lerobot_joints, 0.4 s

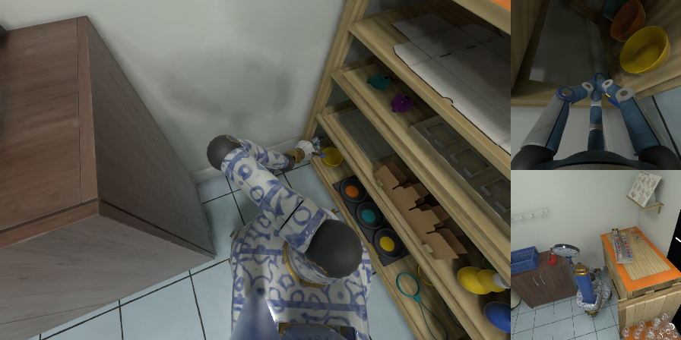R joints -52 89 -41 112 -118 30 36, 567 -105 218, 66 -65 -37, -26 27 -93, 0, tips 0 -5 148, 5 4 149, -6 4 149. Torso joints 10. Base. Head 3 63. Camera 3 154 1014, 45 2 -89, 5 -100 0
{"j1.pos": -51.8, "j2.pos": 88.9, "j3.pos": -41.4, "j4.pos": 111.8, "j5.pos": -117.8, "j6.pos": 30.2, "j7.pos": 36.0, "grip.pos": 0, "thumb_x.pos": 0.0, "thumb_y.pos": -5.0, "thumb_z.pos": 147.7, "index_x.pos": 5.1, "index_y.pos": 4.2, "index_z.pos": 148.7, "middle_x.pos": -6.3, "middle_y.pos": 4.0, "middle_z.pos": 148.6, "t1.pos": 10.3, "forward.pos": 0.0, "left.pos": 0.0, "turn_left.pos": 0.0, "pan.pos": 2.9, "tilt.pos": 62.9}

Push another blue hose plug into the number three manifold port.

{"j1.pos": -53.7, "j2.pos": 85.7, "j3.pos": -40.3, "j4.pos": 115.0, "j5.pos": -118.6, "j6.pos": 29.5, "j7.pos": 35.8, "grip.pos": 11, "thumb_x.pos": 0.0, "thumb_y.pos": 11.1, "thumb_z.pos": 138.0, "index_x.pos": -16.0, "index_y.pos": -8.8, "index_z.pos": 132.9, "middle_x.pos": 14.8, "middle_y.pos": -8.1, "middle_z.pos": 133.7, "t1.pos": 10.3, "forward.pos": 0.0, "left.pos": 0.0, "turn_left.pos": 0.0, "pan.pos": 2.8, "tilt.pos": 62.9}
